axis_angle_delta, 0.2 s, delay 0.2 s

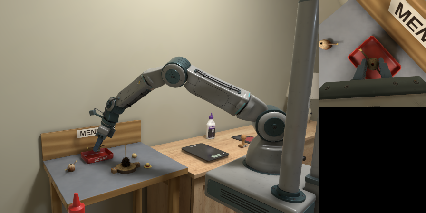R 708 348 56, 31 30 -90, 72 -69 2, 29. Base. Camera -327 861 462, 74 -65 -18, -66 -76 1

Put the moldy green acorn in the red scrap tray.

position: 0.1 0.0 -0.1; rotation: 0.51 -0.86 -0.06 0.2; gripper: 2.3
